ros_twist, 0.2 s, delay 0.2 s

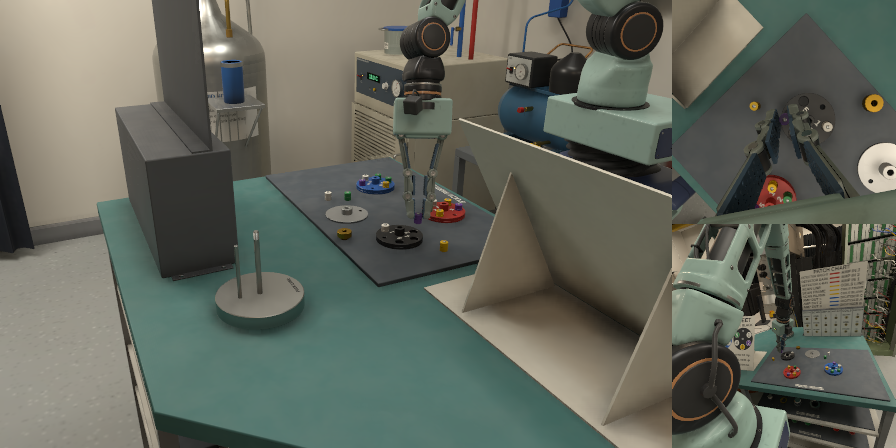R 535 59 78, 16 26 -95, 87 -50 1, 13. Base. Camera 1083 847 470, -40 -82 -41, -90 44 0

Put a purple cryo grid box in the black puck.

twist: {linear: {x: 0.004, y: -0.085, z: -0.024}, angular: {x: 0.03, y: -0.01, z: -0.88}}
gripper: {position: 0.008}
cmd_vel: {linear: {x: 0.000, y: 0.000}, angular: {z: 0.00}}
